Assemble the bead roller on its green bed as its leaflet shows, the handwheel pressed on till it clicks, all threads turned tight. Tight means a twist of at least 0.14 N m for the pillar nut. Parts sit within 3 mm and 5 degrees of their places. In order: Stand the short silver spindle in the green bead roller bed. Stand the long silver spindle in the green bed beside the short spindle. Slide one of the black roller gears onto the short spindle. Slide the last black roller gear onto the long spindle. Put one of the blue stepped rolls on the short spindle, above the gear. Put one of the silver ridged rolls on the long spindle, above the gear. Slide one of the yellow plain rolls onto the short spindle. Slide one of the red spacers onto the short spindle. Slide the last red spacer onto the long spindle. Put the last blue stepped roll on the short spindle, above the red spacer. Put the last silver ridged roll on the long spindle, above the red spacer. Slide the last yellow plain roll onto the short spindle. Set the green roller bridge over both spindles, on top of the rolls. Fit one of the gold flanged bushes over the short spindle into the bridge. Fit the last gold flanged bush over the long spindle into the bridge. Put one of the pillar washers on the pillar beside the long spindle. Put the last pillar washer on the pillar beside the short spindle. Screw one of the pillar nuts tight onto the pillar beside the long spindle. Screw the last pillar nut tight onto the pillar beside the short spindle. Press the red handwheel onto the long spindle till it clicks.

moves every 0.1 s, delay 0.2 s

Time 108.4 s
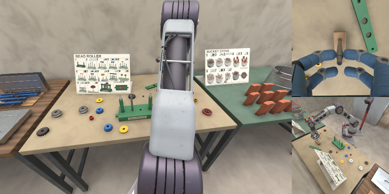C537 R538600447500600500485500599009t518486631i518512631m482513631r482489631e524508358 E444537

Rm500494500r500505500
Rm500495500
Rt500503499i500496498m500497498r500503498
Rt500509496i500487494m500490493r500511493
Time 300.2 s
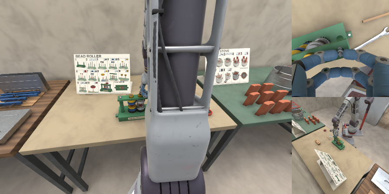C537 R505597379500600500599500486007t518489631i518512631m482505629r482495629e510474306 E444537

R501501500500498500500t500504498i500493497m500495497r500505497
R501501500500495500500t501500500i500500501m500500501r500500501
R502501500500490500500t500499500i500501500m500501500r500499500
R503501500499483500500
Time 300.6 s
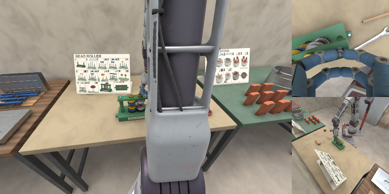C537 R505597379500600501599500487007t518489631i518512631m482506629r482495629e510474306 E444537

R504501501499472500500t500498500i500502500m500501499r500499499
R506501502500461500500t500496500i500504500m500502499r500498499
R507500503500450500500t500493500i500506500m500507500r500493500
R507500504500443499500t500496500m500508501r500492501
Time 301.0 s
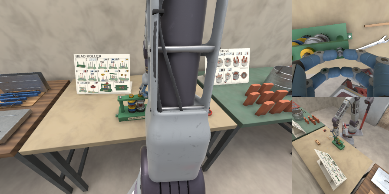C537 R507597380500600500598500518010t518487631i518513631m482507630r482493629e510474306 E444537

R507500506500440499500t500499499i500501499
R506500508499439500500t500502500
R504500509499438500500t500502500
R501500509500438500500i500499500
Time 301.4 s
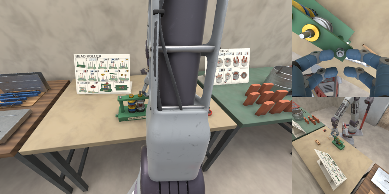C537 R510597382500600501554499584019t518482631i518517631m482515630r482485630e511475308 E444537

R499500509500439500500
R498500509500439500500
R496500509500438500500
R494500507500438500500
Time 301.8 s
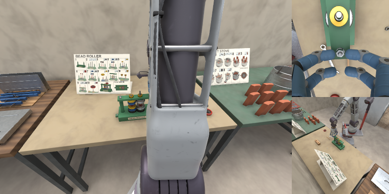C537 R510597385500600500468500595016t518484631i518516631m482515630r482485630e511476311 E444537

R492500505500439499500
R492500504500443499500
R495500502500463500500
R498500501
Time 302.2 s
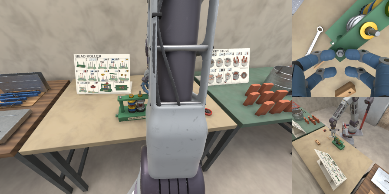C537 R507597388500600501406500535016t518484631i518516631m482515630r482485630e510476313 E444537

R500500500500498500500
R500500500
Rt500502500i500498500m500498500r500501501
Rt500505500i500495500m500495500r500504501
